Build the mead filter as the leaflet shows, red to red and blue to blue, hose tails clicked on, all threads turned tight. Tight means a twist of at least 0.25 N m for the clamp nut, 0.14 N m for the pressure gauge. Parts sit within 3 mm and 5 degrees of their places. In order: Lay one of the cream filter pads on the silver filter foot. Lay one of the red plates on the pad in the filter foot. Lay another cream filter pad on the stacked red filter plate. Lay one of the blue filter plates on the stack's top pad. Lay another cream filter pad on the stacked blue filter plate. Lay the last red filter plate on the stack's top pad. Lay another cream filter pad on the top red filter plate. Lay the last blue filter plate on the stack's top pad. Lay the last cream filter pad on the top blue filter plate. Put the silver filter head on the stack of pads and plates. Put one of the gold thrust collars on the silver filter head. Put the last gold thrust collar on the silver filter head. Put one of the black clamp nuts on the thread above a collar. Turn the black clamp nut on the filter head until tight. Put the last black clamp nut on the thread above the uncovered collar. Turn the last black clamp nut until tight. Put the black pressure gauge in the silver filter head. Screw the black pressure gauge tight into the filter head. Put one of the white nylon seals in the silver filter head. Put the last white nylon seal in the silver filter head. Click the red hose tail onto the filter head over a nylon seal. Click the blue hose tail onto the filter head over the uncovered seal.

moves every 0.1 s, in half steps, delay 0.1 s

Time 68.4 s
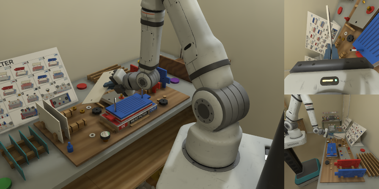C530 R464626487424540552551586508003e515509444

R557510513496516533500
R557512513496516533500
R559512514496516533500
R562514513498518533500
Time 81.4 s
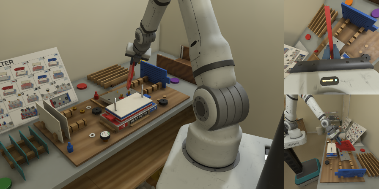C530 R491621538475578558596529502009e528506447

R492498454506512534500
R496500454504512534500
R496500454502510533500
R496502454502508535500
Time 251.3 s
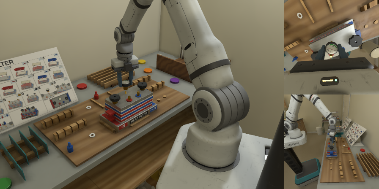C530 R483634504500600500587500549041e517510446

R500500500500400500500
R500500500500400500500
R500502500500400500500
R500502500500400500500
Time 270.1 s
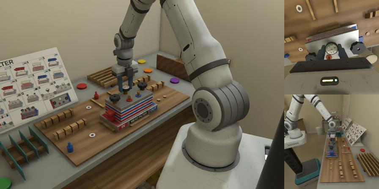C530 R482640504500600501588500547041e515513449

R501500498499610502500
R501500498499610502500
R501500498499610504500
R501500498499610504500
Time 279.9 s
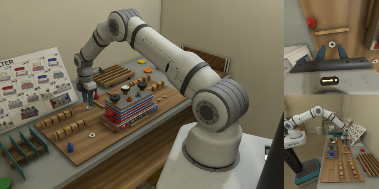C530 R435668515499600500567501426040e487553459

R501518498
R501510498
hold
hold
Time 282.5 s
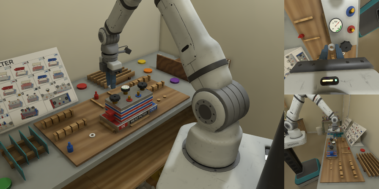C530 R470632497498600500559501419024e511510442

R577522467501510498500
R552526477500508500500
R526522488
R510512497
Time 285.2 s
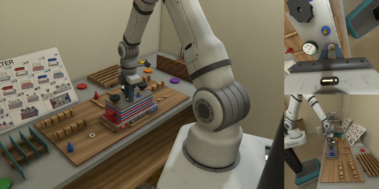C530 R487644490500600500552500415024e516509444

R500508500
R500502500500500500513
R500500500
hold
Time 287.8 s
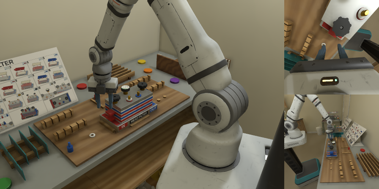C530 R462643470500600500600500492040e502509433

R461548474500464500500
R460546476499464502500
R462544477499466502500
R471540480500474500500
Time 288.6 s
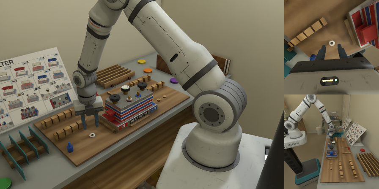C530 R448662461500600500594500533040e487522434

hold
hold
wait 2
R500506500
R501514498
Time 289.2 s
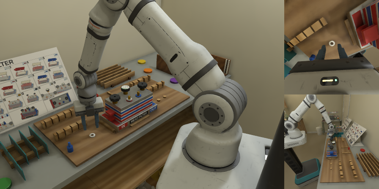C530 R448662461500600499594500533040e487523434

R501528496
R503538497
R503538497
R501530498
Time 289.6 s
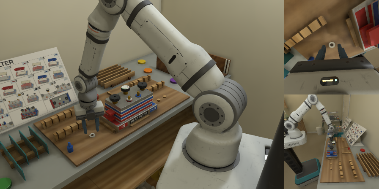C530 R448668461500600499595500533040e484526436

R501518498
R500508500
hold
R502502501502498501460
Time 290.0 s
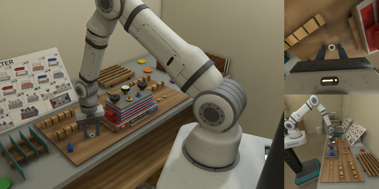C530 R449672460500600499595500533040e483530437

hold
R500502500500500500500
hold
hold
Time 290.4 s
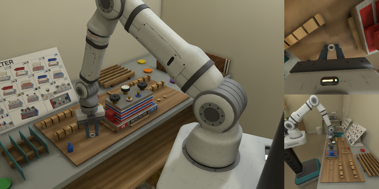C530 R449672461500600500594500533023e483529437

hold
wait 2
R500492500
R504480501
R520458503500504500500
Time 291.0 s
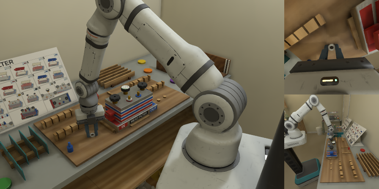C530 R449671461500600500594500533023e483529437

R538440506500508500500
R560430506500510500500
R573428506500512500500
R578428508498514499500
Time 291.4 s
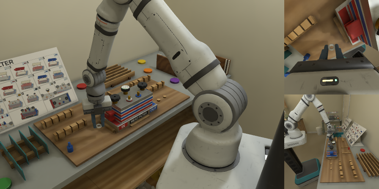C530 R458658462499600500596501528023e491519435

R579430511499516497500
R580434520501518498500
R580438531501520498500
R577446546499524497500
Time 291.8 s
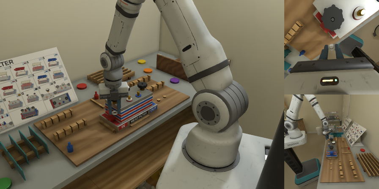C530 R475643465499600500599501515023e507505432

R571456561499526497500
R561470577500526500500
R553482586500524500500
R543492595501522498500
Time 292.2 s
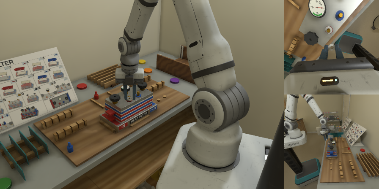C530 R490635479499600499600501496023e520500433

R534500596501520498500
R522508577503516499500
R514516552502510501500
R507514526
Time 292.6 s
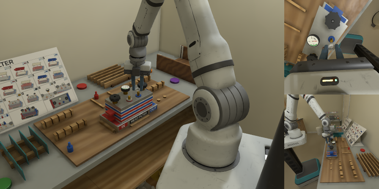C530 R497635497500600500599500483023e524505443

R502510507
hold
hold
R500500500
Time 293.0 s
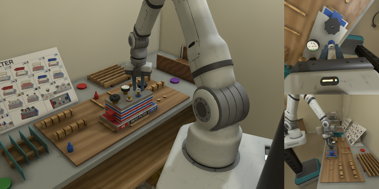C530 R497637499500600500598500482023e524507445

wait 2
R500502500
R500504500
R499508502
R499512502501500498500
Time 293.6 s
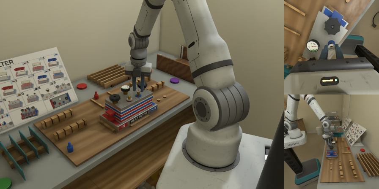C530 R497638499500600500598500482023e524507446

R499514502
R500512500500500500500
R500510500
R500510500
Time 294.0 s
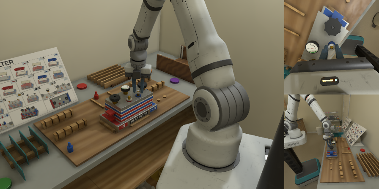C530 R497640500500600500598500482023e523508447

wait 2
R500514500
R500520500
R500530500
R500536500
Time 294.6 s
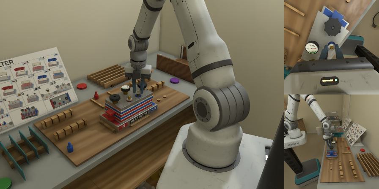C530 R497641500500600500598500482023e523509448

R500532500
R500524500
hold
hold
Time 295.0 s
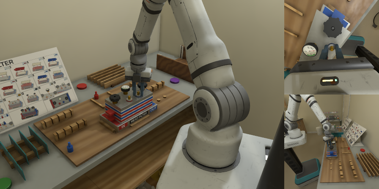C530 R497644500500600500598500482023e522510450

R500510500
R500502500498500499513
hold
hold
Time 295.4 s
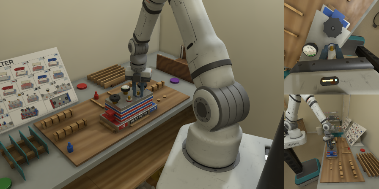C530 R497644500500600500598500482024e522510449

hold
R500498500
hold
hold
hold
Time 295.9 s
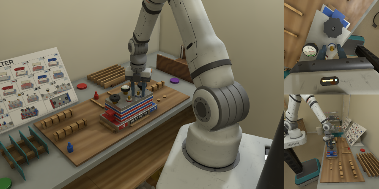C530 R497644500500600499598500482036e522511450

R501494498
R500484500
R495462507502496501500
R488444515502492501495
R470442529504482501500
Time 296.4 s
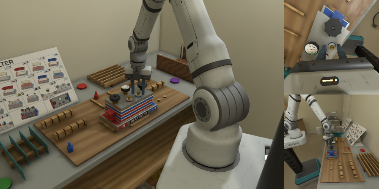C530 R497640500500600500599500483036e523509447

R449454545506472502491
R431480557504466501500
R421502562504464500500
R416520562504464500500
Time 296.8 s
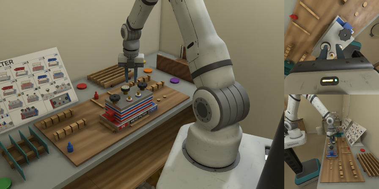C530 R487631509499600503600501502027e520509447

R416530558504464501500
R416538558504466501500
R416544558506468502500
R416546554507468503500
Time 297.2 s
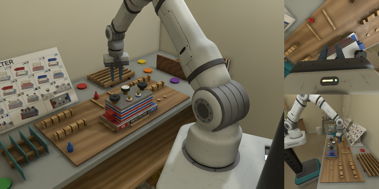C530 R469637522498600505596501528027e510522455

R416548552507470503500
R419548550507472503500
R423550546507474503500
R442546534507480503500
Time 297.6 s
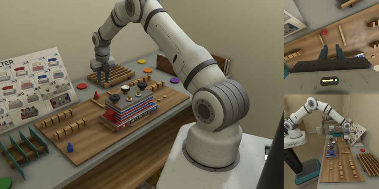C530 R451647533495600508587500549027e500540463

R464538521506488502500
R483524511
R495512502
R500504500
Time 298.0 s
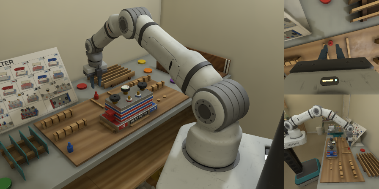C530 R442655539493599511582499558027e495553466

hold
R502500501
hold
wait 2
R501506498
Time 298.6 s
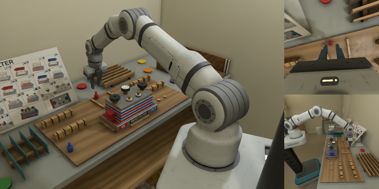C530 R442656539493599512582499558027e495553466

R499514497499498502500
R498526495
R498536495
R497538497
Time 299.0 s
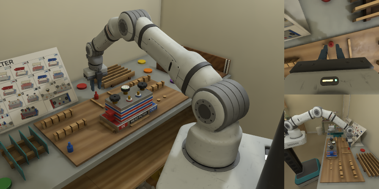C530 R442660538492599511581500558027e495555466

R499534497
R500522500
R500512500
R500506500
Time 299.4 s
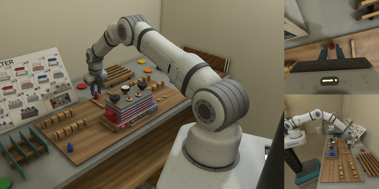C530 R441666538492599511581500558027e494559467

hold
hold
R500498500500500500473
hold
hold
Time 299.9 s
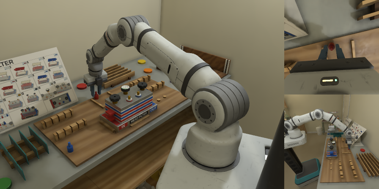C530 R441667538492599511581500558027e493560467

hold
hold
hold
hold
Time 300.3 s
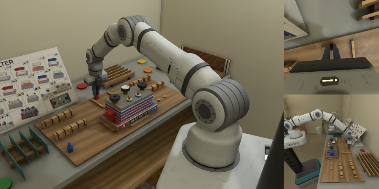C530 R441666538492599511581500558009e493560467

hold
R501492498
R503480497
R510458485
R522440470
R533426453
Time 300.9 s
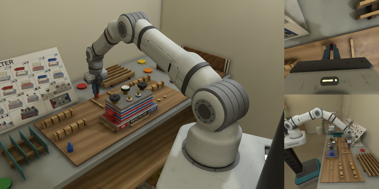C530 R442662536492599511581500558009e494555466

R542424441
R546426436
R548430435499502497500
R551432434
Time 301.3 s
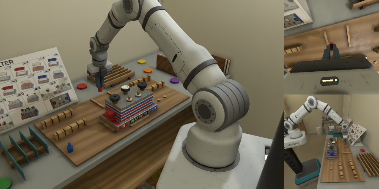C530 R450646525491599512581500558009e500532458

R555436433
R560440433
R564446432498502499500
R568456434498504499500
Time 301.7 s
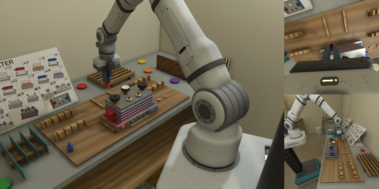C530 R462632510492599512582500558009e509514446

R574468434500506500500
R580488436500506500500
R580504442498506499500
R562520460498506499500
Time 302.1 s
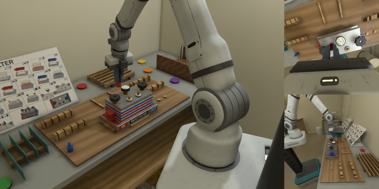C530 R477626496492599512584500554009e520501435

R539528476500506500500
R519522490
R506512496
hold
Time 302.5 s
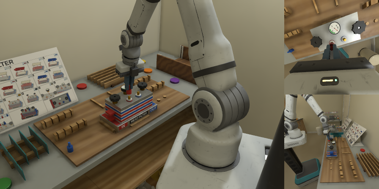C530 R487630490493599512586500551009e523499433

R500502500
hold
hold
hold
R500502500
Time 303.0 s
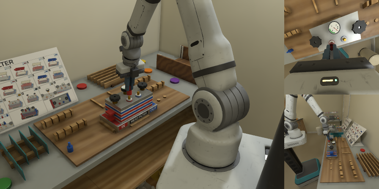C530 R487631490493599512586500551009e523499433

R500506500
R501510498
R501514498
R500512500
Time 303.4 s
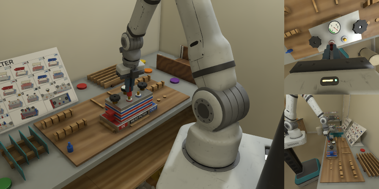C530 R487633489493599512586500551009e522500434

R500506500
R502502501
hold
R500500500
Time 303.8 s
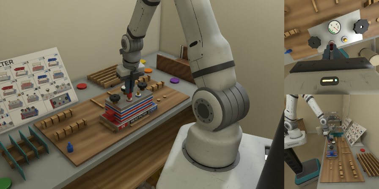C530 R487634490493599512586500551009e522501435

hold
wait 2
R500502500
R500504500
R500510500
